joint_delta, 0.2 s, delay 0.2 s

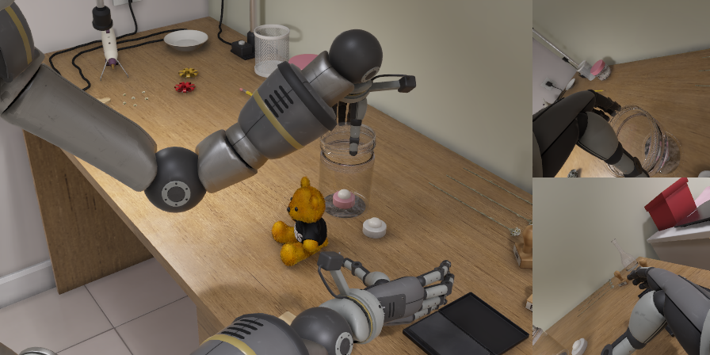R joints 90 11 -86 63 -135 -4 -78, 759 179 93, -7 97 -22, 100 7 0, 81, tips 13 -26 94, 18 104 95, 3 105 95, -11 105 93, -25 101 75. L joints 73 8 16 84 -47 -113 57, 680 441 140, 1 0 -100, 17 -99 0, 81, tips 12 12 103, 17 -89 104, 4 -89 105, -11 -86 103, -23 -82 89. Torso joints 144. Camera 710 -566 692, -14 83 -54, 99 16 -1

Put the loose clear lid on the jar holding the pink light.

R501499499498500499501500t500500501i500500499m500500500r500500500l500500500 L490497504492503513511492t501482504i499506502m500504501r500501500l500499500
